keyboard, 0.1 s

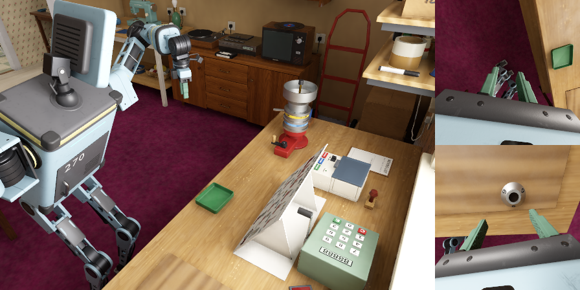R -419 822 279, -1 100 1, -41 1 -91, 83. L -162 585 1213, 0 100 0, 35 0 -94, 36. Base. Camera 1687, -2 58 81, 100 3 0

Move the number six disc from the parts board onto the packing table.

R> a2 f11 s19
